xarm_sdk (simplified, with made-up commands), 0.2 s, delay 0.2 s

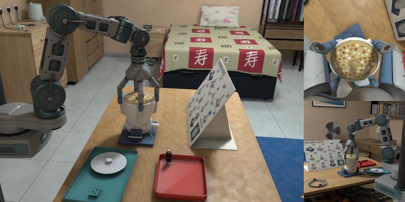R 546 97 169, 0 0 -100, 13 -99 0, 133, tips 0 -76 158, 76 0 159, 0 76 159, -76 0 159. Base. Camera 553 -1037 675, 4 91 -41, 100 -4 1
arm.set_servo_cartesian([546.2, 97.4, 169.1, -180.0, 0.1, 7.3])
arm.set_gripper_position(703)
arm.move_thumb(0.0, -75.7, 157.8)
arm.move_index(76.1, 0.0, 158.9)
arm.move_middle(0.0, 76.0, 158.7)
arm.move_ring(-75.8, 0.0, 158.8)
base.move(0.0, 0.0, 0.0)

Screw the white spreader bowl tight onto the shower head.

arm.set_servo_cartesian([545.8, 96.5, 168.9, -180.0, -0.1, -3.0])
arm.set_gripper_position(627)
arm.move_thumb(0.0, -54.2, 159.0)
arm.move_index(43.9, 0.0, 159.3)
arm.move_middle(0.0, 43.6, 159.0)
arm.move_ring(-43.5, 0.0, 159.1)
